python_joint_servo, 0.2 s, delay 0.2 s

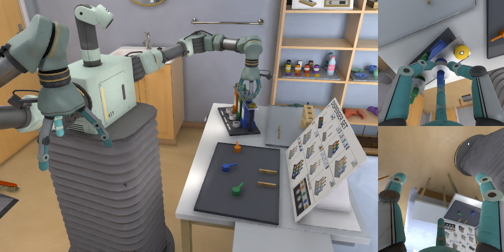R joints 169 73 -126 113 -130 165 56, 279 -418 1175, 0 0 -100, 0 100 0, 142, tips 0 -82 147, 71 41 147, -71 41 147. L joints 109 63 -107 79 -118 112 -94, 503 487 969, 0 0 -100, 30 -95 0, 33, tips 0 24 146, 21 -12 146, -22 -13 146. Torso joints 315. Base. Camera 764 -868 1537, -35 81 -47, 93 38 -2
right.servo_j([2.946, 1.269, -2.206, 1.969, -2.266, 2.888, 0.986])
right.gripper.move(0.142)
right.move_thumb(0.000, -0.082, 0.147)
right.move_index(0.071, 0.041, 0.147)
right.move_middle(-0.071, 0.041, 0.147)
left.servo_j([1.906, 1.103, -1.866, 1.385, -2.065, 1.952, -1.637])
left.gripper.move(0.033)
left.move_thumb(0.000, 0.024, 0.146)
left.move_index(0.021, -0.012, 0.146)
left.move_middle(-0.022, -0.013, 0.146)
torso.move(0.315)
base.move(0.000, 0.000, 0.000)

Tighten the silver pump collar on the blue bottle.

left.servo_j([1.967, 1.093, -1.966, 1.383, -2.000, 1.898, -2.651])
left.gripper.move(0.018)
left.move_thumb(0.000, 0.018, 0.143)
left.move_index(0.012, -0.008, 0.142)
left.move_middle(-0.012, -0.010, 0.142)
